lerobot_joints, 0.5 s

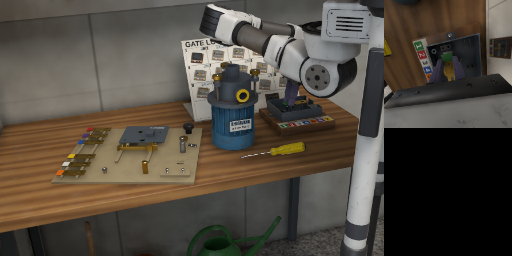R joints 12 103 102 114 85 85 12, 448 -385 86, 15 14 -98, 69 -72 0, 24. Torso joints 666. Base. Camera 10 1050 663, 46 -79 -41, -88 -48 -5
{"j1.pos": 12.1, "j2.pos": 103.2, "j3.pos": 102.3, "j4.pos": 113.9, "j5.pos": 85.1, "j6.pos": 84.9, "j7.pos": 12.4, "grip.pos": 21, "t1.pos": 666.0, "forward.pos": 0.0, "left.pos": 0.0, "turn_left.pos": 0.0}

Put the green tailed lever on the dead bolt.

{"j1.pos": 12.1, "j2.pos": 102.3, "j3.pos": 103.2, "j4.pos": 114.2, "j5.pos": 86.6, "j6.pos": 83.7, "j7.pos": 12.3, "grip.pos": 0, "t1.pos": 666.0, "forward.pos": 0.0, "left.pos": 0.0, "turn_left.pos": 0.0}
